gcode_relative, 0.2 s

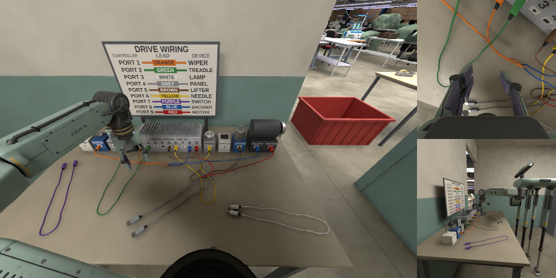R 633 284 101, -2 1 -100, 50 -87 -1, 56. Base. Head 0 40. Camera 241 0 543, 77 0 -64, 0 -100 0

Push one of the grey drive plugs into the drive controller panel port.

G91 G1 X-27.4 Y-6.0 Z1.4 A0.4 B0.1 C18.3 S55.8
